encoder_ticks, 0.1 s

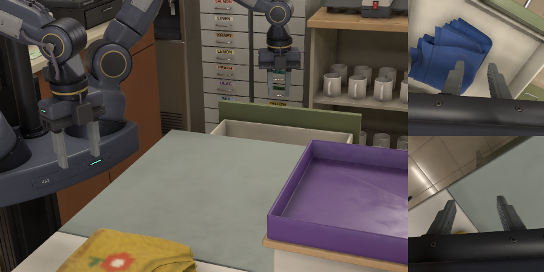R joints -13 23 9 100 -24 67 34, 432 -119 288, 0 0 -100, 1 100 0, 59. L joints 69 22 28 88 -28 61 -77, 338 567 209, 0 -1 -100, 70 71 0, 34. Torso joints 467. Base. Camera 1350 -613 760, -69 61 -40, 68 74 -4
1898,2312,2156,3180,1772,2814,2434,59,2836,2299,2371,3044,1731,2745,1168,34,467,0,0,2048

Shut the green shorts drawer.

1897,2312,2156,3180,1772,2814,2434,59,2869,2303,2374,3026,1771,2749,1148,34,467,0,0,2048
